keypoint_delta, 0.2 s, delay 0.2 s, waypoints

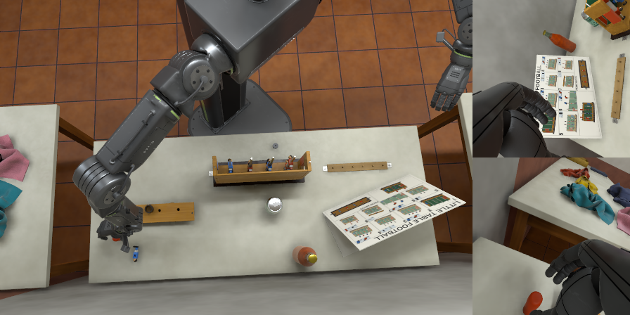R -418 1213 -13, -3 95 -30, -99 0 12, 42, tips 13 12 104, 18 67 105, 3 67 105, -10 67 102, -23 69 91. L 585 954 385, 29 94 -18, 53 0 85, 50, tips 13 -8 105, 18 -71 105, 3 -71 105, -11 -71 102, -23 -73 92. Base. Camera 1946, 0 98 21, 100 0 0

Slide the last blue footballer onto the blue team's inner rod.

R503499498496501500505501500t500500500i500501500m500500500r500500500l500500500 L505503497502500505497500497t500501500i500500500m501500500l500500500 B572510504
